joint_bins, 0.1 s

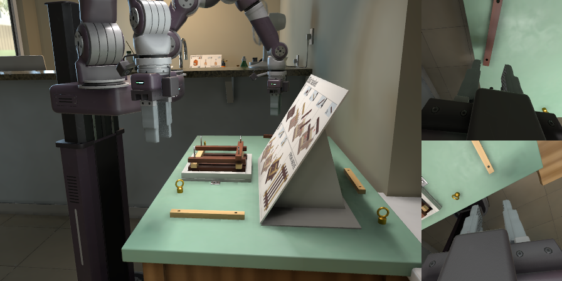R joints 34 8 27 119 0 25 -29, 305 -354 176, 1 0 -100, -9 -100 0, 36. L joints 25 27 36 85 0 32 -28, 423 359 107, 0 0 -100, -4 -100 0, 36. Torso joints 780. Base. Camera 647 -975 338, -34 91 -25, 94 34 -2

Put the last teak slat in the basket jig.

128 128 128 128 128 128 128 97 128 132 128 125 128 127 128 97 128 128 128 128
